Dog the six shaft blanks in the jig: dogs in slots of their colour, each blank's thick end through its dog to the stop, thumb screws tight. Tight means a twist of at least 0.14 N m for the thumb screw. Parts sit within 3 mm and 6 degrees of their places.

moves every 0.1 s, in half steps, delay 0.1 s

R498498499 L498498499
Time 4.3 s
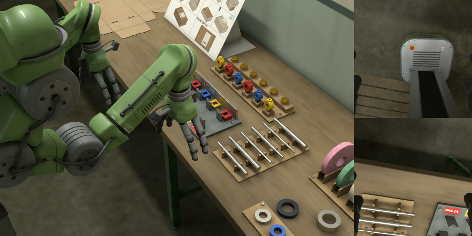C541 R490718479500600500435500576126t518426647i518574647m482574647r482426647e432683436 L427718539500600500565500424126t518574647i518426647m482426647r482574647e363684507

R498492499 L498494499
R498480499e500480500 L498480499e500482500
R498464499e500466500 L498464499e500466500
R498452499e500456500 L498452499e500458500
R497456498e500458500 L497456498e500456500
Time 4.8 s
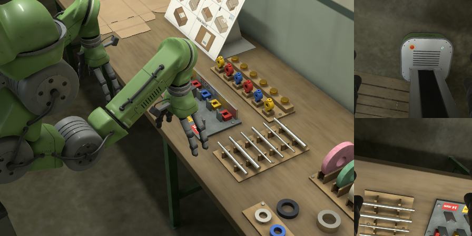C541 R490711479500600500435500576126t518426647i518574647m482574647r482426647e433677437 L427712539500600500565500424126t518574647i518426647m482426647r482574647e363677507

R498466499e498466499 L498466499e498466499
R498484499 L498484499
hold
hold
hold
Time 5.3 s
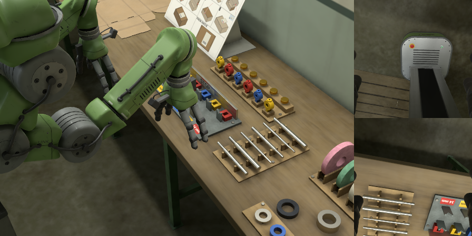C541 R490707479500600500435500576126t518426647i518574647m482574647r482426647e432672436 L427707539500600500565500424126t518574647i518426647m482426647r482574647e363673507

hold
R497508508500476500500t500505500i500495500m500495500r500505500 L506508506500476500500t500494500i500506500m500506500r500494500
R498518518500450500500t500511500i500489500m500489500r500511500 L514518516500450500500t500489500i500511500m500511500r500489500
R500528531500424500500t500512500i500489500m500489500r500511500 L524528526500424500500t500488500i500512500m500512500r500488500
R500536538500406500500t500510499i500489499m500489499r500511499e506504506 L530536531500406500500t500491500i500511500m500511500r500489500e533530518
R501540540501398498500t500506500i500489500m500489500r500511500 L533538534501398498500t500494500i500511500m500511500r500489500
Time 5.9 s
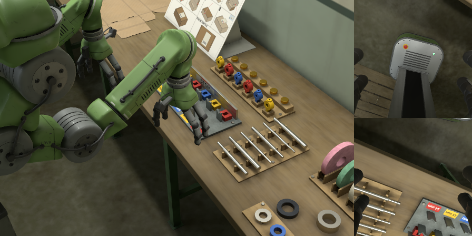C541 R490712484500600500410500543109t518438647i518563647m482563647r482437647e434673438 L431712543500600500590500457109t518562647i518438647m482438647r482562647e369678510

R501538540503396499500t500505500i500489500m500489500r500511500 L531538533501396498500t500495500i500511500m500511500r500489500e529518518
R499538539502396501500t500505500i500488500m500488500r500512500 L531536533501396498500t500495500i500511500m500511500r500489500e527502517
R497536538501400498500t500506500i500489500m500489500r500511500e506498509 L530536531501398498500t500493500i500511500m500511500r500489500e526510519
R497532531501416498500t500508500i500489500m500489500r500511500e501498506 L524532526501414498500t500492500i500511500m500511500r500489500e526522519
R499522525501436498500t500508500i500488500m500488500r500512500 L518522521501436498500t500492500i500511500m500511500r500489500
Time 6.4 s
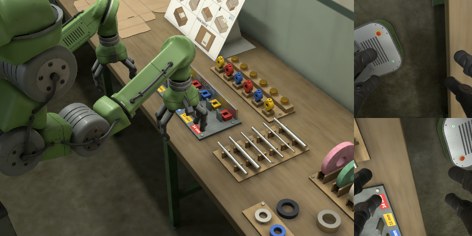C541 R490723495500600500411500454083t518447647i518546647m482546647r482454647e436673442 L440722552500600500589500546083t518553647i518454647m482454647r482546647e377682515

R499512513500464500500t500509500i500488500m500488500r500512500 L510510511501464498500t500492500i500512500m500512500r500488500
Rt500509500i500488500m500488500r500512500 Lt500491500i500512500m500512500r500488500
Rt500509500i500489500m500489500r500511500 L497500498500498500500t500491500i500512500m500512500r500488500
Rt500510500i500495500m500495500r500505500 Lt500490500i500506500m500506500r500494500
R499498497t500512500i500495500m500495500r500505500 Lt500488500i500505500m500505500r500495500
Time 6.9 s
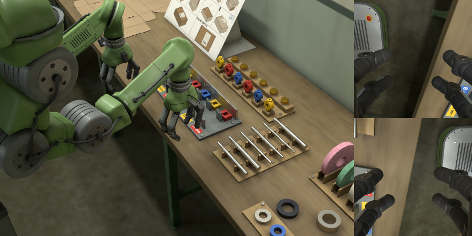C541 R490725497500600499424499435052t518461647i518529647m482529647r482471647e437673443 L442725554500600500576500565053t518539647i518471647m482471647r482529647e378684516

Rt500512500 Lt500488500
Rt500505498i500488497m500488497r500512497 L500498500t500494498i500512497m500512497r500488497
Rt500502500i500499500m500499500r500501500 Lt500498500i500501500m500501500r500499500
Rt500501500 Lt500499500 B502502499
Rt500502501 Li500495501m500495501r500505501 B509507495
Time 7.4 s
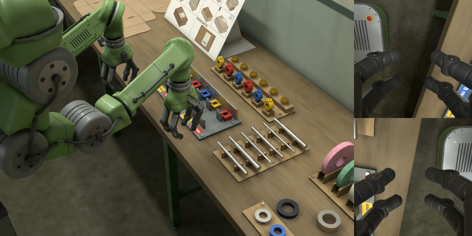C541 R491725497500600499424499435034t518472646i518522646m482522646r482478646e437673443 L442725555500600500576500565034t518528646i518478646m482478646r482522646e378684517

B518514490
R499500506500500500500 L500502504t500499500 B528522485
B537528481
B545534477
B549537474
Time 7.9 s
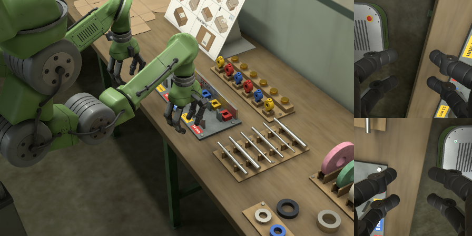C541 R495724507500600500421500439035t518474647i518525647m482525647r482475647e440673459 L450724567500600500579500561036t518526647i518474647m482474647r482526647e386684536

B552539472
B553540472
B552539473
B549537474
R498498496 B544533476
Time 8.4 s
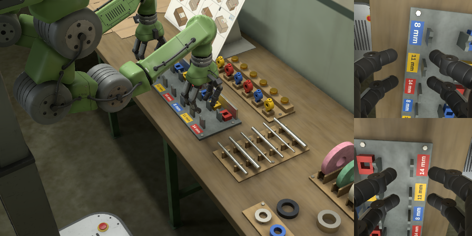C541 R509725530500600500415500447035t518474647i518525647m482525647r482475647e449673486 L469725593500600500585500553036t518526647i518474647m482474647r482526647e402684568

B538529480
B530523484
B521516489
B510508494
hold
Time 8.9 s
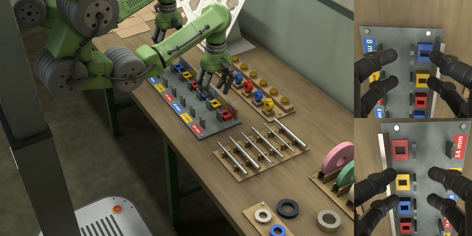C541 R518725542500600499412499453035t518474647i518525647m482525647r482475647e454673499 L482725608500600499588501548036t518526647i518474647m482474647r482526647e412684583

hold
hold
hold
hold
hold
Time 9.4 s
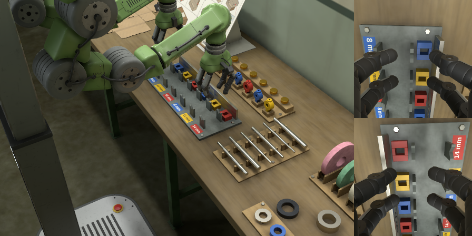C541 R517725541500600500412500453035t518474647i518525647m482525647r482475647e454673499 L482724606500600500588500547036t518526647i518474647m482474647r482526647e412684583

hold
hold
hold
hold
R518500497 L520500494
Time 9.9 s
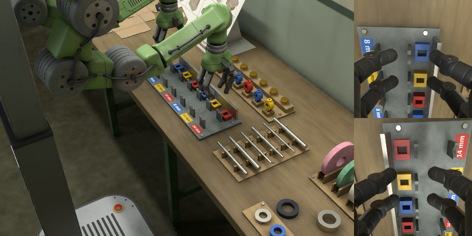C541 R518725541500600500412500453035t518474647i518525647m482525647r482475647e454673499 L482725607500600500588500547036t518526647i518474647m482474647r482526647e412684583

R540504497e531510515 L544502490e521498504
R563506494 L566504485
R576506491 L583506481
R583504488 L590504476
R581506487 L589504475
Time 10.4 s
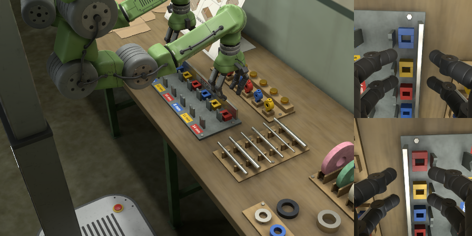C541 R532726540499600500412499453035t518474647i518525647m482525647r482475647e467673504 L497726604499600500588501547036t518526647i518474647m482474647r482526647e427682585

R578504488 L586502476
R578504488 L586502476
R580504489 L586502478
R579504490 L586502478
R565502493 L571502481
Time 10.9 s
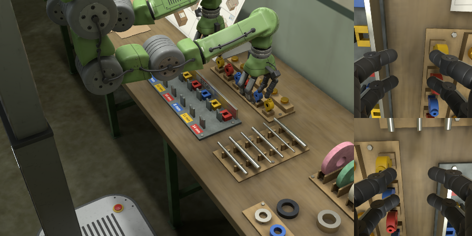C541 R554728537499600500412499453035t518474647i518525647m482525647r482475647e485669508 L521727598499600500588501547036t518526647i518474647m482474647r482526647e448675585

R548500495 L552500485
R523502498 L526502493
R504504498 L506504499
L494506501
R494500501
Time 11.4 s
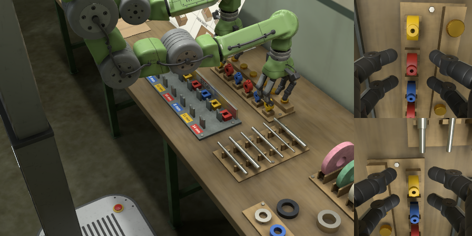C541 R563729536499600500412499453035t518474647i518525647m482525647r482475647e490668509 L531729595499600500588500547036t518526647i518474647m482474647r482526647e454672585

hold
hold
hold
hold
R496496500 L494496501
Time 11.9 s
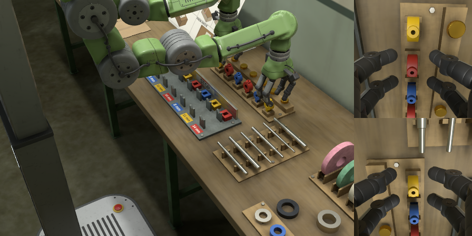C541 R563730536500600500412500453035t518474647i518525647m482525647r482475647e490668509 L531729595500600500588500547036t518526647i518474647m482474647r482526647e454672585

R493494500 L493496500
hold
hold
L497498501
hold
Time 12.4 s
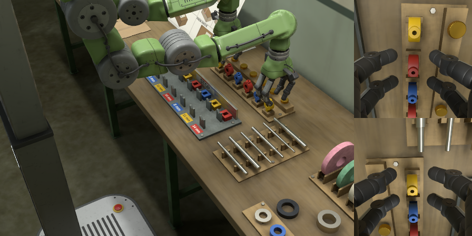C541 R563729536500600500412500453035t518474647i518525647m482525647r482475647e490668509 L531729595500600500588500547036t518526647i518474647m482474647r482526647e454672585

R497506501500498500500t500505500i500495500m500495500r500505500 L497504501t500495500i500505500m500505500r500495500e502490501
R497516501e503494502 L497516501e503496502
R499524502t500505500i500495500m500495500r500505500e505504503 L499526502500498500500t500495500i500505500m500505500r500495500e503498502
R499528502t500505500i500494500m500494500r500506500 L499530502t500495500i500505500m500505500r500495500
R499522502t500505500i500495500m500495500r500505500 L499522502t500495500i500505500m500505500r500495500
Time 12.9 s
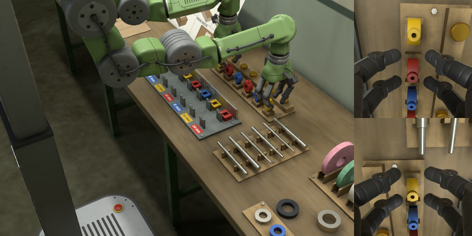C541 R563734536499600500412499452024t518480647i518520647m482520647r482480647e490669509 L531734595500600500588500548024t518520647i518479647m482479647r482521647e454672585

R497512501t500505500i500494500m500494500r500506500 L497514501t500495500i500505500m500505500r500495500
R496506500t500505500i500494500m500494500r500506500 L497506501t500495500i500505500m500505500r500495500
Rt500505500i500494500m500494500r500506500 Lt500495500i500505500m500505500r500495500
Rt500505500i500494500m500499500r500501500 Lt500495500i500505500m500505500r500495500
Rt500505500i500494500m500500499 Lt500495500i500505500m500500499r500495500
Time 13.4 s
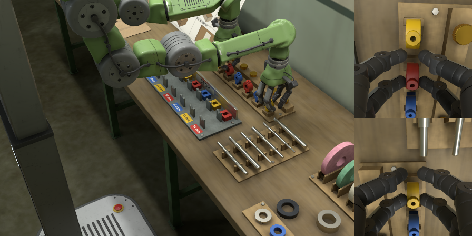C541 R563736536500600500412500452007t518488647i518511647m482514648r482485648e490670509 L531736595500600500588500548009t518512647i518487647m482485647r482515647e454673585

Rt500505500i500494500 Lt500495500i500505500m500500499r500500499
Rt500505500i500494500r500501499 Lt500495500i500505500r500500499
Rt500501500i500498499m500498499r500503499 Lt500495500i500505500
Rt500506497i500490495m500489496r500512496 Lt500499500i500501500r500498500
Rt500514492i500479487m500476489r500524489 Lt500495497i500510495m500511496r500489496
Rt500516490i500476485m500474487r500527486 Lt500486492i500522488m500523490r500477490
